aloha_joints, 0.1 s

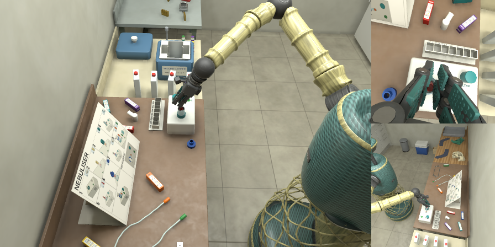R joints 126 45 56 113 86 61 65, 779 -185 182, 46 3 -89, 5 -100 -1, 11. Torso joints 558. Base. Camera 574 826 1192, 11 -65 -75, -98 -19 2
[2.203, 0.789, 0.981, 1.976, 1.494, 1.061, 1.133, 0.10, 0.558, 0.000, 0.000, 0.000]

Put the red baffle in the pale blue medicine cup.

[2.198, 0.789, 0.977, 1.978, 1.485, 1.056, 1.137, 0.06, 0.558, 0.000, 0.000, 0.000]
